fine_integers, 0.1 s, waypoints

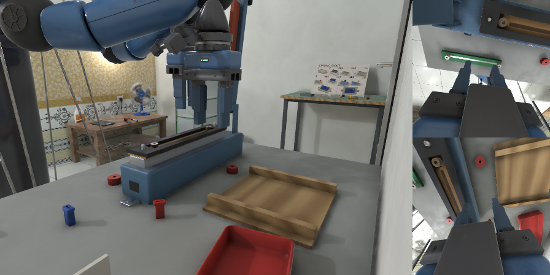R 506 -128 130, -1 0 -100, 93 -38 -1, 43. L 410 36 138, 0 0 -100, -38 -92 0, 40. Base. Camera 601 -612 224, -20 95 -25, 98 21 1
50624,-12781,13027,-26012,-17524,51,4325,41000,3555,13785,-30779,6101,14,4017,0,0,0

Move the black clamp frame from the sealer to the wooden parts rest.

50619,-12798,13014,-26018,-17519,53,6825,41070,3542,13752,-30806,5967,18,4017,-46,51,0
